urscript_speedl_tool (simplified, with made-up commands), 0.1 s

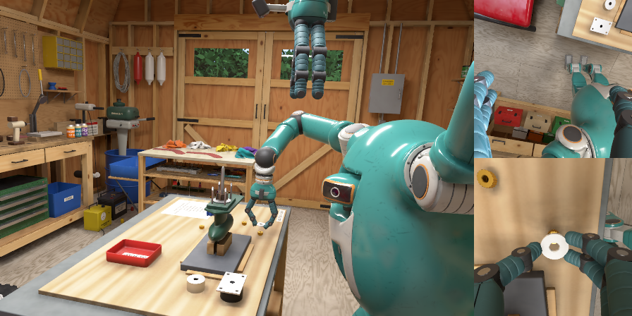R 104 426 1150, -1 100 3, 97 1 -23, 24, tips 0 -21 145, 12 21 147, -12 20 146. L 99 -19 542, 0 100 0, 4 0 100, 126, tips 0 75 145, 12 -74 147, -12 -74 147. Base. Camera 485, 1 17 99, 100 -5 0

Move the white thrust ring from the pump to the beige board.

right: speedl(in_tool([0.000, 0.002, 0.061, 0.00, 0.00, 0.00]), a=5)
right: rq_move(237)
right: set_thumb([0.000, 0.000, 0.000])
right: set_index([0.000, 0.000, 0.000])
right: set_middle([0.000, 0.000, 0.000])
left: speedl(in_tool([0.000, 0.000, 0.000, 0.00, 0.00, 0.00]), a=5)
left: rq_move(0)
left: set_thumb([0.000, 0.000, 0.000])
left: set_index([0.000, 0.000, 0.000])
left: set_middle([0.000, 0.000, 0.000])
set_base([0.000, 0.000, 0.00])
